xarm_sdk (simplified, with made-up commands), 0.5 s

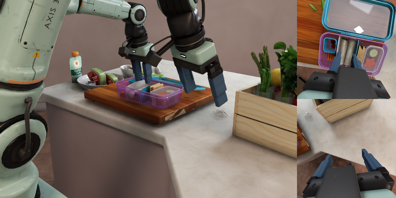R 406 -241 195, 36 -9 -93, -25 -97 -1, 94. L 608 144 111, 21 1 -98, 5 -100 0, 34. Camera -221 -660 443, 69 65 -33, 69 -73 0
right.set_servo_cartesian([406.3, -241.0, 195.4, -179.7, -21.9, -14.6])
right.set_gripper_position(849)
left.set_servo_cartesian([608.3, 144.2, 111.3, 180.0, -12.2, 3.0])
left.set_gripper_position(306)

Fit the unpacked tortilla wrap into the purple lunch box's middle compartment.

right.set_servo_cartesian([406.4, -241.0, 195.3, -179.7, -21.8, -14.6])
right.set_gripper_position(850)
left.set_servo_cartesian([605.4, 144.4, 130.9, 180.0, -12.1, 2.9])
left.set_gripper_position(668)
